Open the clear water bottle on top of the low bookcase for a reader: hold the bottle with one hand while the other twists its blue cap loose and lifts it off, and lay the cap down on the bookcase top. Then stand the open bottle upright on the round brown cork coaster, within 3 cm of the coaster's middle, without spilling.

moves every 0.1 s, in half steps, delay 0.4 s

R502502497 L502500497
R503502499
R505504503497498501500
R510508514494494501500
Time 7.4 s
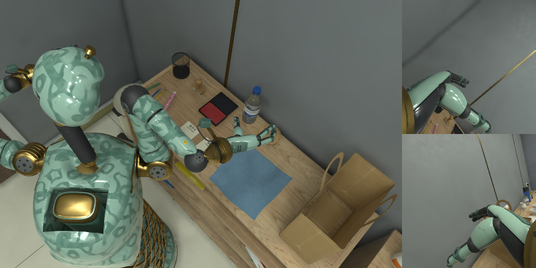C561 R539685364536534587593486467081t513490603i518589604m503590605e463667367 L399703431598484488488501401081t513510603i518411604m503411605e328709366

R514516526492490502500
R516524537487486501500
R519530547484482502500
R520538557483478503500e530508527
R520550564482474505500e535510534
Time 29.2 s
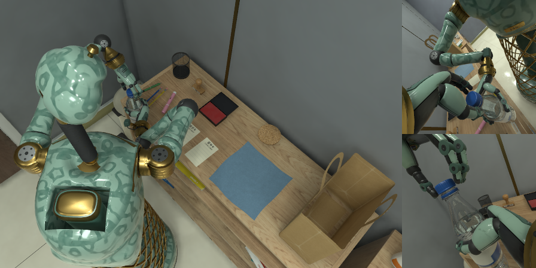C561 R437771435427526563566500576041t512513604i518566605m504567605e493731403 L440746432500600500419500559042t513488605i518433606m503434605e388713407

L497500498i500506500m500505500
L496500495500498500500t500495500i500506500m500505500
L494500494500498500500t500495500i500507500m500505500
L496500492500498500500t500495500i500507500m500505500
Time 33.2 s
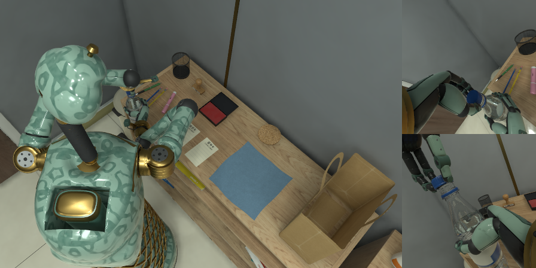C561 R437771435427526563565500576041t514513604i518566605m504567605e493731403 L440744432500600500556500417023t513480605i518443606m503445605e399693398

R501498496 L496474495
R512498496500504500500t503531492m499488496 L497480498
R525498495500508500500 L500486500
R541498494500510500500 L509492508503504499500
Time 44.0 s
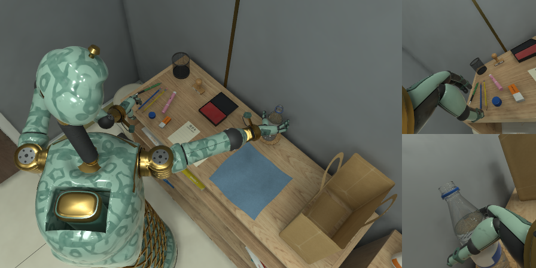C561 R581779428542526587590500456081t513490603i518589604m503589605e527725372 L442776431521594527476532408048t512491604i518430605m503431605e383709407

Ri500499500
hold
hold
hold
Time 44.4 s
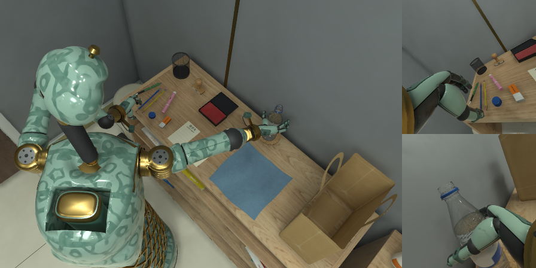C561 R581779428542526587590500456081t513490603i518589604m503589605e527725372 L442776431521594527476532408048t512491604i518430605m503431605e383709407

Ri500498500
Ri500497500
Ri500498500
Ri500502500
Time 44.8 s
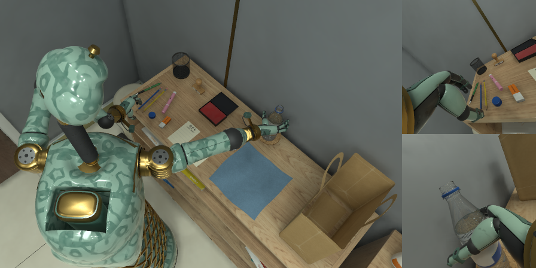C561 R581779428542526587590500456081t513490603i518588604m503589605e527725372 L442776431521594527476532408048t512491604i518430605m503431605e383709407

Ri500502500
Ri500502500
hold
hold
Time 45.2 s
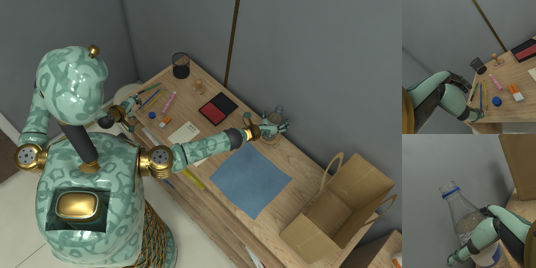C561 R581779428542526587590500456081t513490603i518585604m503589605e527725372 L442776431521594527476532408048t512491604i518430605m503431605e383709407

hold
R492494490
R488490478
R483488464
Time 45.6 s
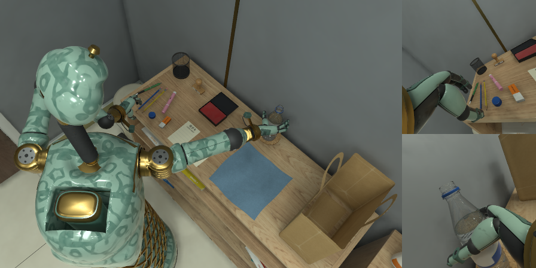C561 R581779428542526587590500456081t513490603i518588604m503589605e527725372 L442776431521594527476532408048t512491604i518430605m503431605e383709407

R476484453e518496445
R471478439e522504411
R466474429
R463470427
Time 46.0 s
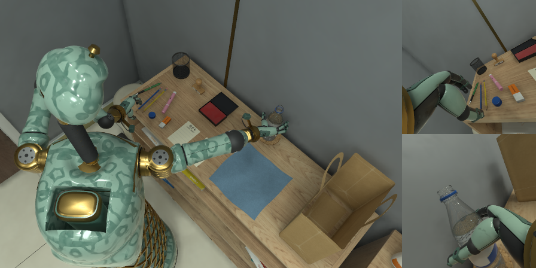C561 R580778425542526587590500456081t513490603i518588604m503589605e529724370 L442776431521594527476532408048t512491604i518430605m503431605e383709407

R464466432
R470464441
R476466453
R483474464
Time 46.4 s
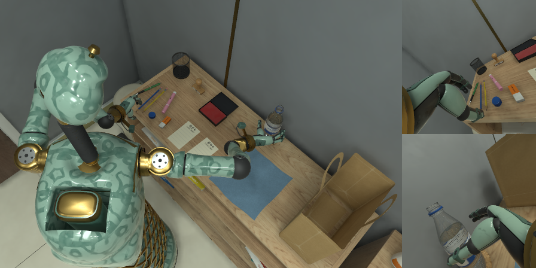C561 R573773412542527587590500456081t513490603i518588604m503589605e532726349 L442776431521594527476532408048t512491604i518430605m503431605e383709407

R486482474
R492488483
R497494491
hold
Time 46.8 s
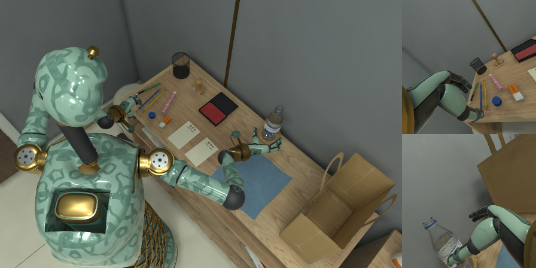C561 R567766400542527587590500456081t513490603i518588604m503589605e527729327 L442776431521594527476532408048t512491604i518430605m503431605e383709407

hold
hold
hold
R498500499
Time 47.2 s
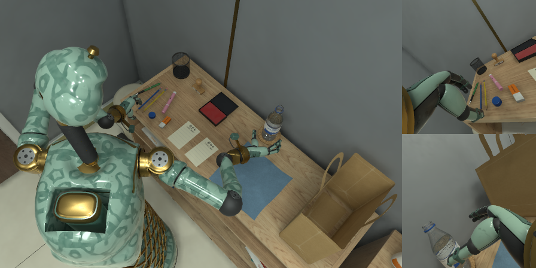C561 R566764397542526587590500456081t513490603i518588604m503589605e525728322 L442776431521594527476532408048t512491604i518430605m503431605e383709407

hold
hold
hold
hold
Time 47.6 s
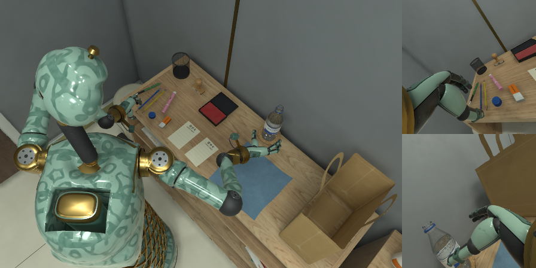C561 R566764397542526587590500456081t513490603i518588604m503589605e525728322 L442776431521594527476532408048t512491604i518430605m503431605e383709407

hold
hold
hold
hold
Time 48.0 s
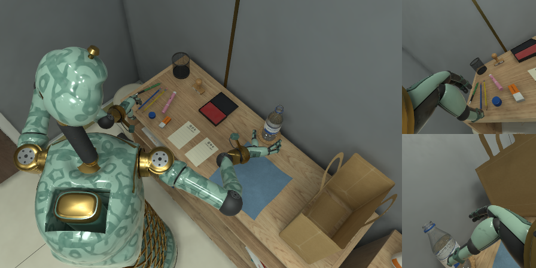C561 R566764397542526587590500456081t513490603i518588604m503589605e525729322 L442776431521594527476532408048t512491604i518430605m503431605e383709407

done
